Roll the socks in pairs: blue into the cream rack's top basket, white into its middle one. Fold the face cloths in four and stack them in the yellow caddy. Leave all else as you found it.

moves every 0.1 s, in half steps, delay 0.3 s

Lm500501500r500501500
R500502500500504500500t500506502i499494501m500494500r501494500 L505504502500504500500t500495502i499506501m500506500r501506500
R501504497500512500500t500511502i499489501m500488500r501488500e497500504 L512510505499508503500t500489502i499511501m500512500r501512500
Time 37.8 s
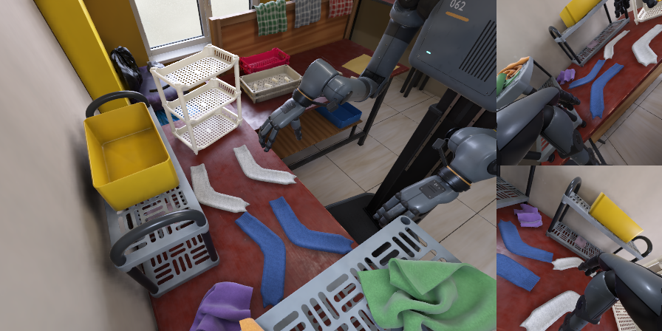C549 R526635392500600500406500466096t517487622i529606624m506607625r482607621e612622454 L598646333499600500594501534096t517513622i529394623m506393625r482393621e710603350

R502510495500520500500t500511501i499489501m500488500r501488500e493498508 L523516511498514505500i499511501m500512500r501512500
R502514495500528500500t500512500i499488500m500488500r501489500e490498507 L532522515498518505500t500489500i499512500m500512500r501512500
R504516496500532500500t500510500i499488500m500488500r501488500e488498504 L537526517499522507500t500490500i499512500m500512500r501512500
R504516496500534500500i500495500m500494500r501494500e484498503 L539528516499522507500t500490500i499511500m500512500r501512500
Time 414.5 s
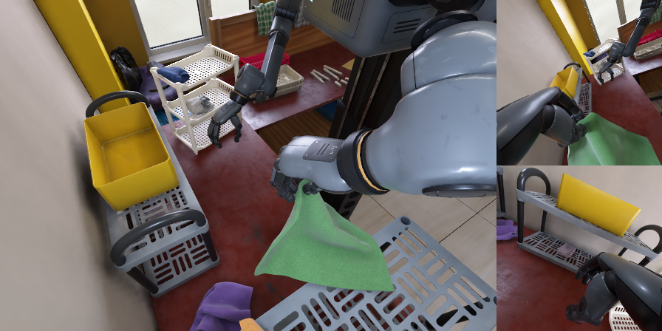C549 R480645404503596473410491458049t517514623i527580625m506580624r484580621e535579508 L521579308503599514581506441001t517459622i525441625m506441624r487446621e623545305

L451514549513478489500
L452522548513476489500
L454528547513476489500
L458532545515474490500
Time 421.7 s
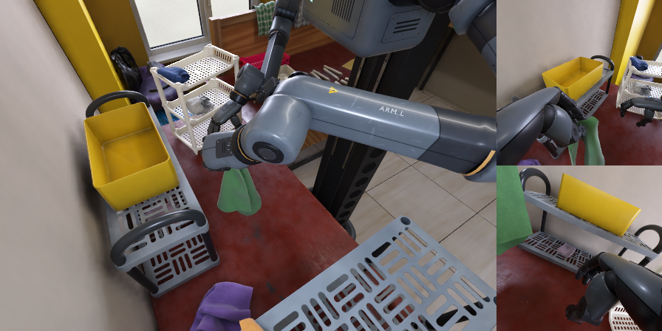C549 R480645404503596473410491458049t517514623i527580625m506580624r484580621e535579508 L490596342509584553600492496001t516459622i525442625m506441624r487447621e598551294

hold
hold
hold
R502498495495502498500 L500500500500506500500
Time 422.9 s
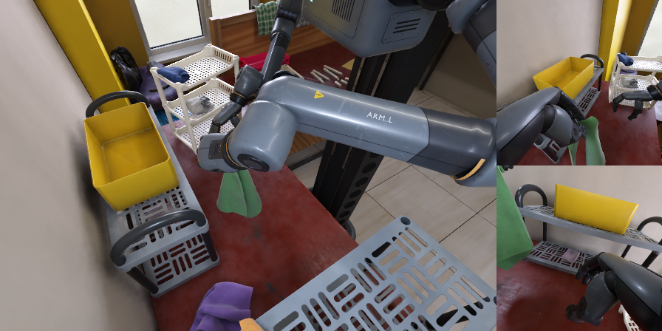C549 R482643398511589455407493463049t517514623i527580625m506580624r484580621e539580506 L489596340520585549597491476001t516459622i525442625m506441624r487447621e591550293

R508494476474504488500 L497500495498526501500
R508494476474506488500 L497500495498526501500
R509494473475506490500 L496498493500526500500
R509494473473506491500 L498498492500526500500
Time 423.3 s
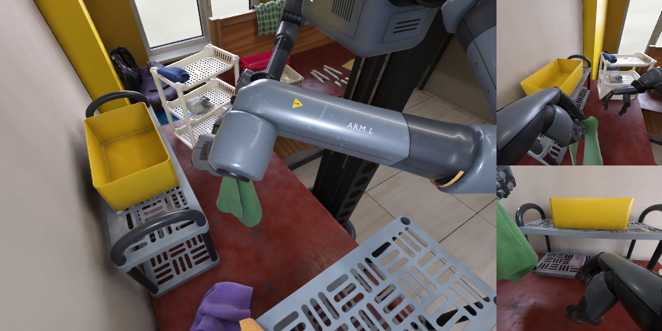C549 R484641392516577439405495468049t517514623i527580625m506580624r484580621e543582503 L489596338529585544590492458001t517459622i525442625m506441624r487447621e585552292

R510494475473506491500 L498500492498526501500
R510494475473506491500 L498500492498526501500
R509494473473506491500 L499500494500526500500
R509494473474508493500 L497498495500526500500
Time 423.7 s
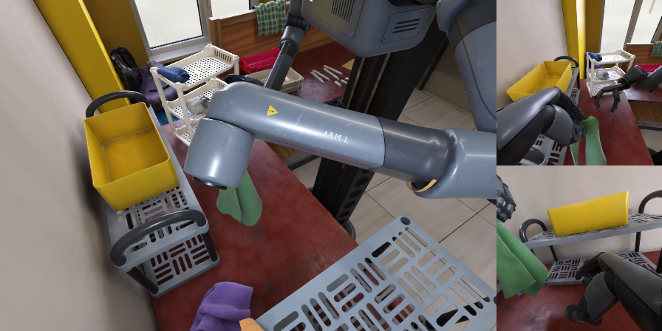C549 R486639386519562424404497473049t517514623i527580625m506580624r484580621e549585498 L489596336536586537580492441001t517459622i525442625m506442624r487447621e578553292

R509494473474508493500 L497498495498526501500
R512494474474506493500 L498500492498526501500
R510496475474506493500 L499500494500524500500
R507496479479506493500 L498500496500520500500
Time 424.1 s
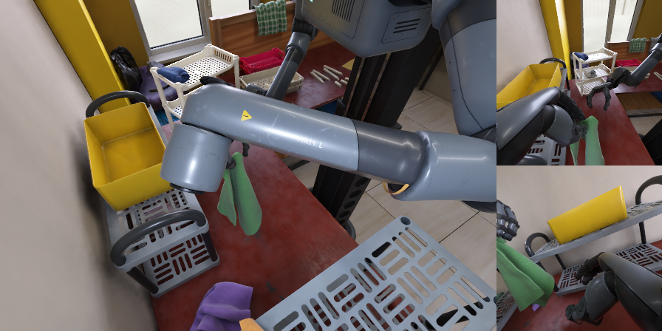C549 R488637380518545412402498478049t517514623i527580625m506580624r484580621e555588491 L489596334542586529567492426001t517459622i525442625m506442624r487447621e571554293

R505496484485504496500 L498500496500514500500
R503498492493502499500 L499498498500508500500
R502500499
hold
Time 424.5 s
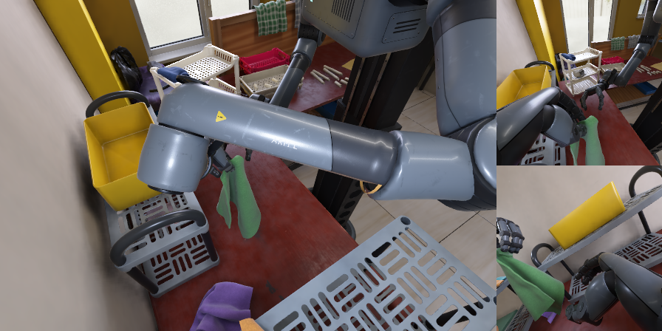C549 R489636375517529406402500482049t517514623i527580625m506580624r484580621e558589486 L489596333546586522555492417001t517459622i525442625m506442624r487447621e566554294

hold
hold
hold
hold
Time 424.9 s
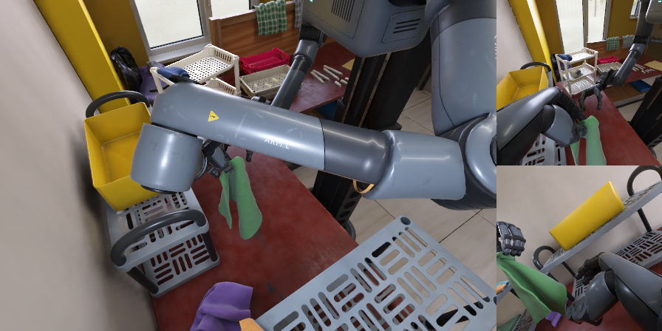C549 R490635374516526405401500483049t517514623i527580625m506580624r484580621e558589485 L489596333547586520552492415001t517459622i525442625m506442624r487447621e565554294

hold
hold
hold
hold
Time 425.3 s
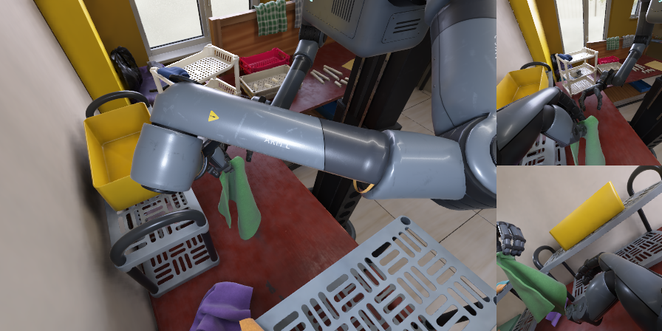C549 R490635374516526405401500483049t517514623i527580625m506580624r484580621e558589485 L489596333547586520552492415001t517459622i525442625m506442624r487447621e565554294

hold
hold
hold
hold
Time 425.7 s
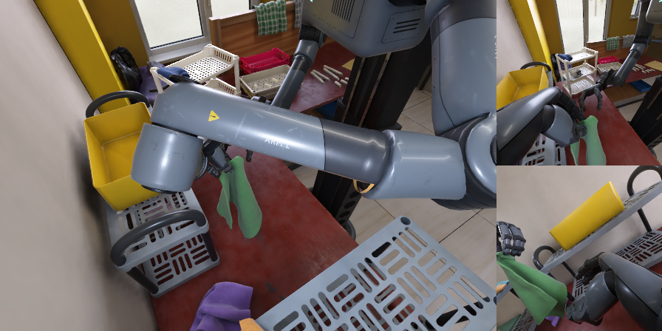C549 R490635374516526405401500483049t517514623i527580625m506580624r484580621e558589485 L489596333547586520552492415001t517459622i525442625m506442624r487447621e565554294

hold
hold
hold
hold
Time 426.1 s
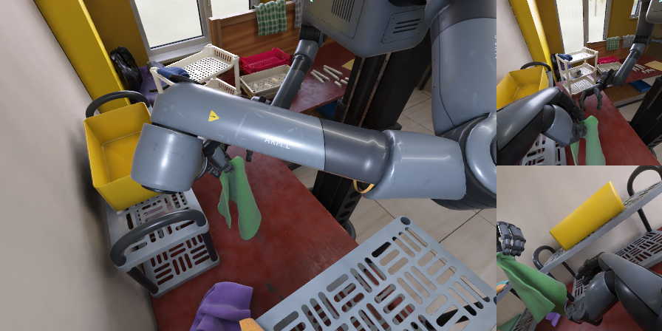C549 R490635374516526405401500483049t517514623i527580625m506580624r484580621e558589485 L489596333547586520552492415001t517459622i525442625m506442624r487447621e565554294

hold
hold
hold
hold
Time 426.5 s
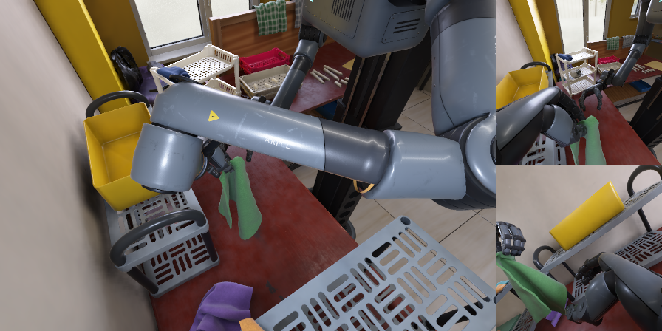C549 R490635374516526405401500483049t517514623i527580625m506580624r484580621e558589485 L489596333547586520552492415001t517459622i525442625m506442624r487447621e565554294

hold
hold
hold
hold
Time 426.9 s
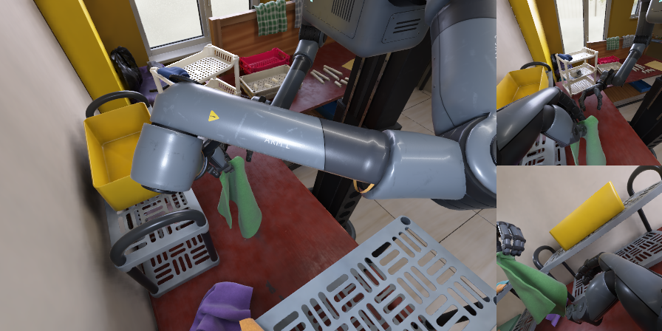C549 R490635374516526405401500483049t517514623i527580625m506580624r484580621e558589485 L489596333547586520552492415001t517459622i525442625m506442624r487447621e565554294

hold
hold
hold
hold
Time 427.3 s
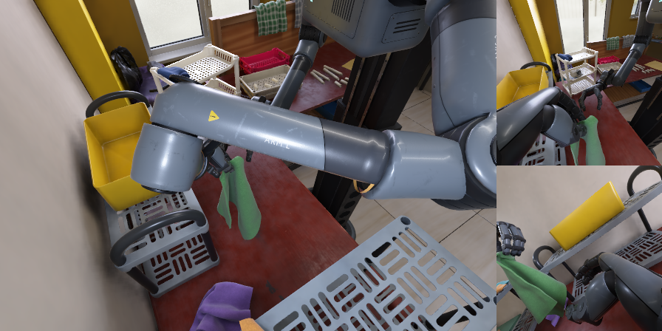C549 R490635374516526405401500483049t517514623i527580625m506580624r484580621e558589485 L489596333547586520552492415001t517459622i525442625m506442624r487447621e565554294

hold
hold
hold
hold
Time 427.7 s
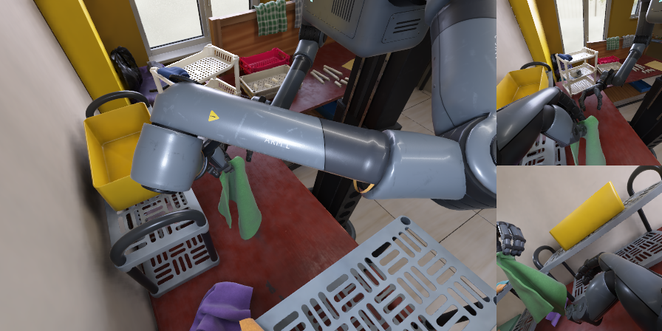C549 R490635374516526405401500483049t517514623i527580625m506580624r484580621e558589485 L489596333547586520552492415001t517459622i525442625m506442624r487447621e565554294

hold
hold
hold
hold
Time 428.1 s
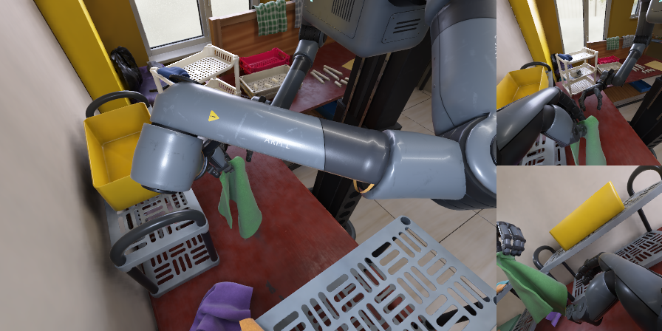C549 R490635374516526405401500483049t517514623i527580625m506580624r484580621e558589485 L489596333547586520552492415001t517459622i525442625m506442624r487447621e565554294

hold
hold
hold
R501500497t500501500r500499500
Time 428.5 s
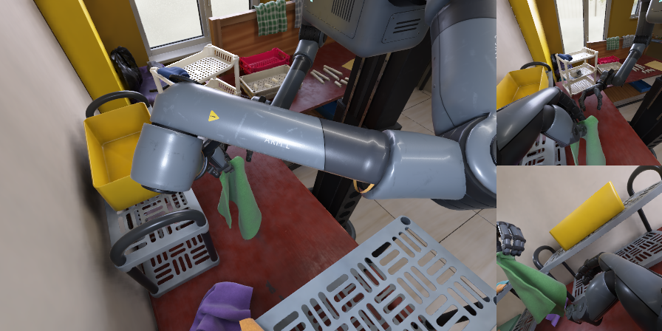C549 R490635374516526405401500483049t517514623i527580625m506580624r484580621e558589485 L489596333547586520552492415001t517459622i525442624m506442624r487447621e565554294

R504502489499498498500t500506500i500495500m500495500r500495500
R505502479497496499500
R508504467496494500500i500495500m500495500r500495500
R510506457496492500500i500499500m500499500r500498500
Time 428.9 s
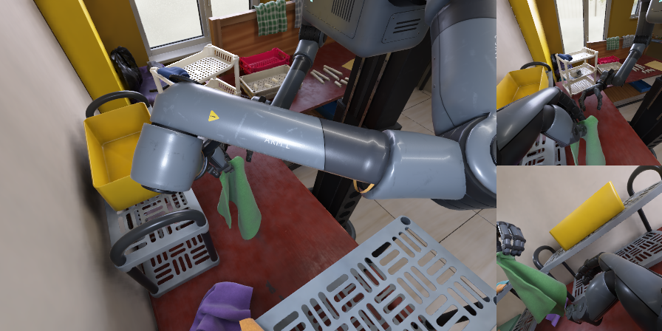C549 R490635374516526405401500483049t517514623i527580625m506580624r484580621e559589485 L489596333547586520552492415001t517459622i525442624m506442624r487447621e565554294

R511506454497490499500t500506500i500497500m500499500
R512506456497490499500t500499500i500499500
R509504464497492499500t500504500i500496500m500498500
R507504474497494499500t500497500i500501500m500499500
